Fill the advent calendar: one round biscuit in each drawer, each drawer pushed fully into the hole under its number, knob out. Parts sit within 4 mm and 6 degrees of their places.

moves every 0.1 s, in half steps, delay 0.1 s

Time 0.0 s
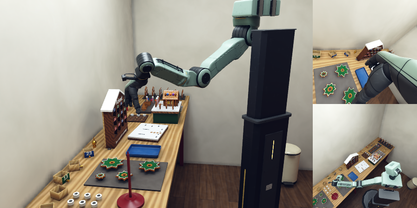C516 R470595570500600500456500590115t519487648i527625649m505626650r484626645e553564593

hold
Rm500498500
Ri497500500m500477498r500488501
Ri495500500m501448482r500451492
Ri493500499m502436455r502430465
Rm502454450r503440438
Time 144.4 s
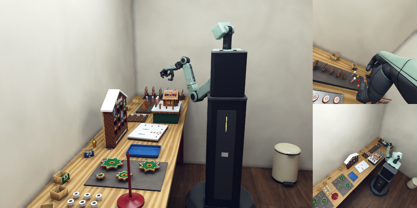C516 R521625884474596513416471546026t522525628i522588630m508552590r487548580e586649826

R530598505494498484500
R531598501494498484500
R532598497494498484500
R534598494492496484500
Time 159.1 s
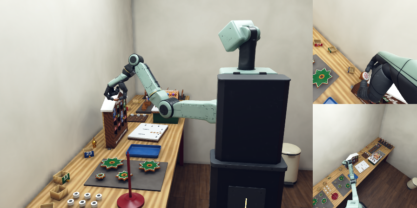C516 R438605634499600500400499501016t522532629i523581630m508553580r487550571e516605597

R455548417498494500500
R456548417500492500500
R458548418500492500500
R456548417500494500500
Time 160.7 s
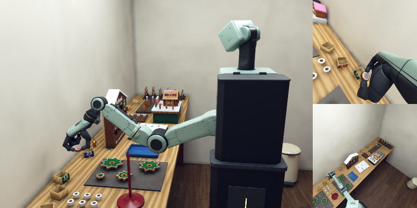C516 R398649559501600500402501482016t522532629i523581630m508553580r487550571e500632552

R456546417500494502500
R456546419500494502500
R458546420500494502500
R462544427500494502500
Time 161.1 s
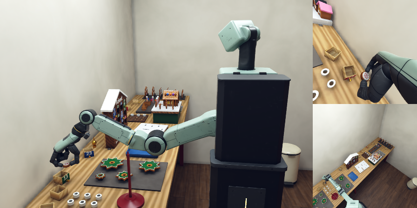C516 R388660540501600500403501477016t522532629i523581630m508553580r487550571e497630542

R468540439500494502500
R478536462
R488534483
R495532495
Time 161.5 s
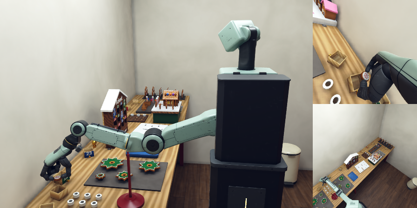C516 R382669529501600500404501474016t522532629i523581630m508553580r487550571e494625535

R500524500
R502514500
R500504500
hold
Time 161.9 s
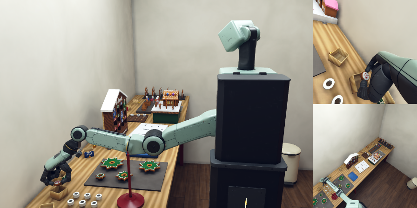C516 R382674528500600500404500474016t522532629i523581630m508553580r487550571e495626535

hold
R500502502
R497508503502500500500
R497514503
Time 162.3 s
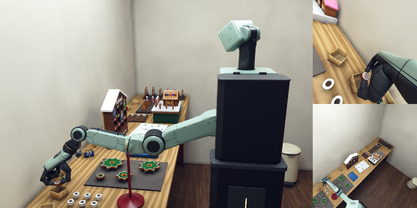C516 R382674528500600500404500474016t522532629i523581630m508553580r487550571e495626535

R495520503
R495524503
R500524502
R500518500
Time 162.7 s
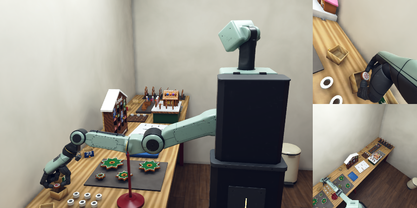C516 R381679529500600500404500474016t522532629i523581630m508553580r487550571e494625535

R500510500
hold
hold
Rt500501500i500499500
Rt500499500i500501500
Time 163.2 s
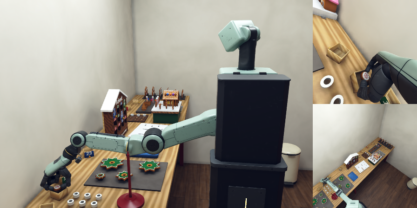C516 R381681529500600500404500474017t522531629i523581630m508553580r487550571e494625535

hold
Rt500499500i500501500
Rt500498500i500501500
R500500500500498500500t500496501i500503500
Rt500497500
Rm500499504r500499503
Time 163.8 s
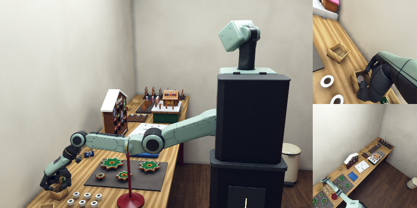C516 R380681529500600500404500473022t522528629i523584630m508553580r487550571e494625535

R502500500m500499506r500499505
R502496500
R500482500m500500504r500499504
R500464500m500500503
